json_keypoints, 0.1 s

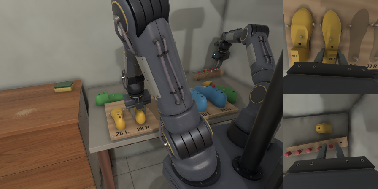R 597 -545 68, 20 -3 -98, -17 -99 0, 28. L 375 205 47, 18 -14 -97, -18 -98 10, 41. Base. Camera -195 458 499, 79 -38 -49, -45 -89 -3
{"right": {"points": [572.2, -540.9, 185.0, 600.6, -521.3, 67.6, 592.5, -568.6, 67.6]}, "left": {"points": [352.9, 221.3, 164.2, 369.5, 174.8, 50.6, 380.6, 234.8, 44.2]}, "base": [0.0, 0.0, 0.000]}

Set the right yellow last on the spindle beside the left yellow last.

{"right": {"points": [572.1, -541.0, 185.1, 600.5, -521.4, 67.7, 592.4, -568.7, 67.6]}, "left": {"points": [352.5, 221.3, 154.6, 370.3, 179.5, 40.6, 379.6, 230.1, 35.2]}, "base": [0.1, -0.1, 0.000]}
